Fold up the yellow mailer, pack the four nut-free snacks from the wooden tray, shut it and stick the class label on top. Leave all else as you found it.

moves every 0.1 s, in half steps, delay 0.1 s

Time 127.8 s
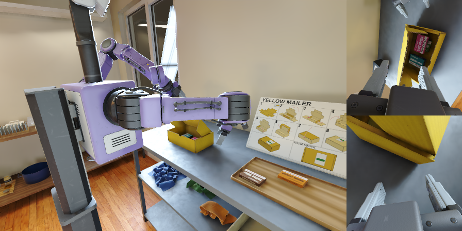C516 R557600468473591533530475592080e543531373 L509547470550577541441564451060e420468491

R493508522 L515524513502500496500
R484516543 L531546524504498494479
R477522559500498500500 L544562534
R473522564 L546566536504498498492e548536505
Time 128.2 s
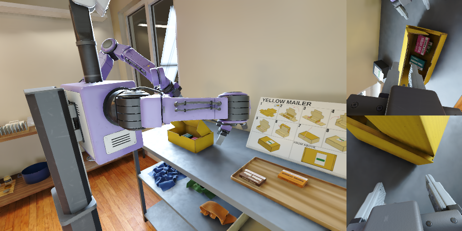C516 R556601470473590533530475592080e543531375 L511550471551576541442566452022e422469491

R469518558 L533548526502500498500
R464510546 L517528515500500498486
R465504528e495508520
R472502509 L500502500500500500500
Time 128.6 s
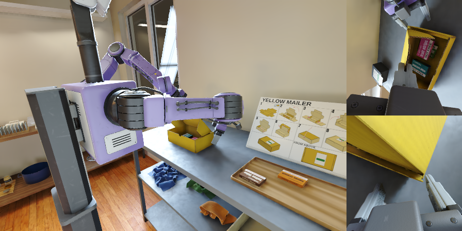C516 R552604479472590533530476592080e541533384 L517558475552574543443567452002e428474492

R484502501 Le503520526
Le507542550
Le510562570
Le510576574
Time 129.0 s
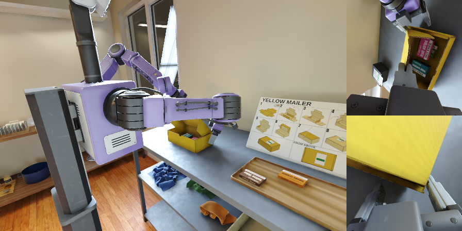C516 R549604480473590533530475592080e541533384 L517558475551574543443567452002e429476494

Le510584572
L500508502507502490500e511568550
L498514498523502473500e517540517
L496520496538500456500e531512480
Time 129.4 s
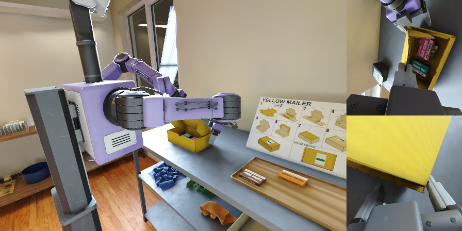C516 R549604480473590533530475592080e541533384 L516558475551574543443567452002e431487504

L494526494547500445500e551502447
L496530496553500439500e572506424
L496532496555500435500e587522407
L498534498557500435500e597552403
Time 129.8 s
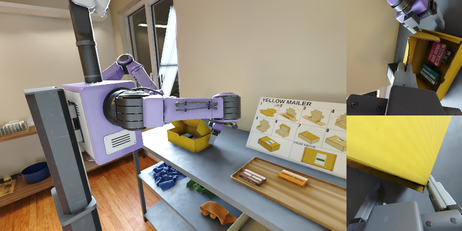C516 R549604481473590533530475592081e541533384 L515560474566552555460585466002e436489499

L500536500555500435500e594594423
R498500498 L502524500536500458500e558576463
L506506502504500496500e507524512
L506488504474500531500e458460540
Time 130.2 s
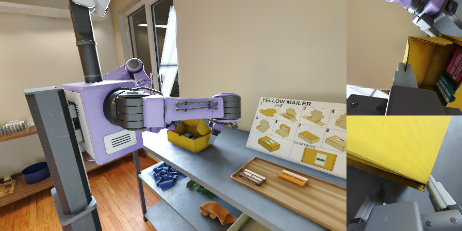C516 R549604480473590533530475592081e541533384 L514565474576508564494600495002e450498487

L504478506457502550516e429432562
L504478504458500548500
L504480500468502538511
L489474487477502525500
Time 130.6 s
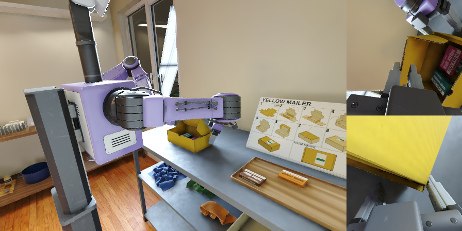C516 R549604480473590533530475592081e541533384 L514564474574524563482597485018e443492494

L466462470481500519521
L462448472473494515500e453468525
L478440495457484516521e442482545
L503436522441474515500e435500564
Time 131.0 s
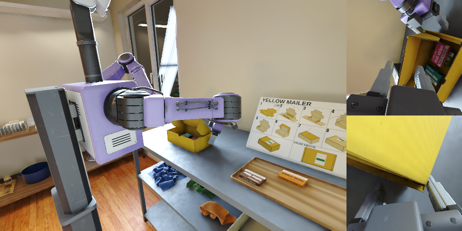C516 R549604480473590533530476592080e541533384 L511558471569544557467590470046e436486498

L520434541431468516500
L522446539439474513500
L515464525460484508500
hold
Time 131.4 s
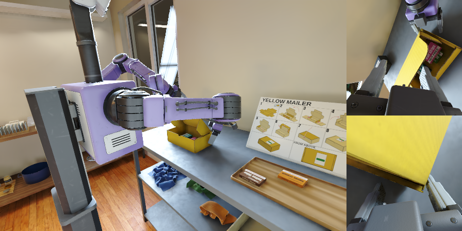C516 R549604480473590533530475592080e541533384 L512550474558565550466575443067e427487507

L500494502494498500500
L500498500
hold
hold
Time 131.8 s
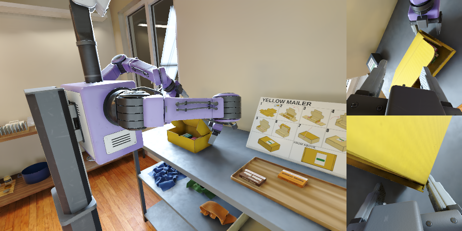C516 R549604480473590533530475592080e541533384 L513547476554572544467566432067e425487509

L498506500502500498500
L494516500506498494500
L496524502
L502524506
L506524508504500496500
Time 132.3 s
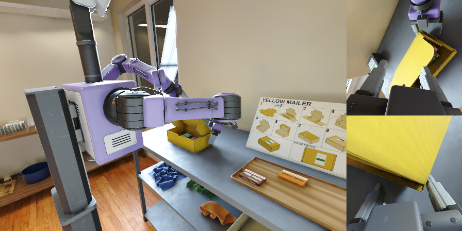C516 R549604480473590533530475592080e541533384 L513548477555570545469568433067e425487509

L504524506504500496500
L498532500509500489500e514512499
L492542492513500485500e522512493
L489554491519500479500e531514484
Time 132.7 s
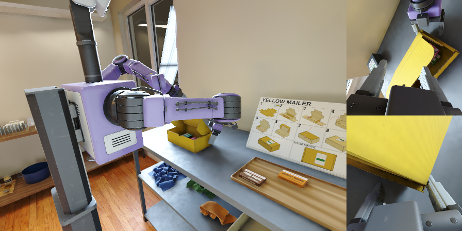C516 R549604480473590533530475592081e541533384 L513552477557568547471570435067e427488508

L492560492521500477500e539514476
L496564496523500475500e547518471
L500566500523500475500e552524469
L506564506521500475500
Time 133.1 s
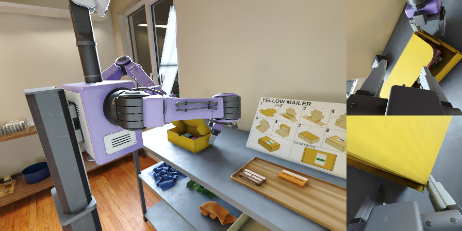C516 R549604480473590533530475592081e541533384 L512560476564556553479579442067e431490506

L515562511519500477500
L523556519515500481500
L534550528513500485500
L531538526
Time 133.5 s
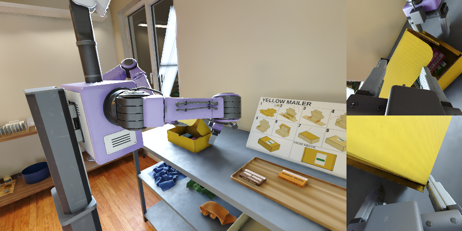C516 R549604480473590533530475592081e541533384 L513570477570542558490586450067e439495501

hold
L511510509502500498500
hold
hold
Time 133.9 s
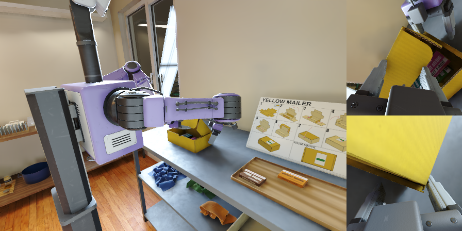C516 R549604480473590533530475592081e541533384 L517575480572537559493588453067e442499500

hold
L491484484485498519500e479484515
L482468471468498540500e457468528
L484450469453500557500e436460545
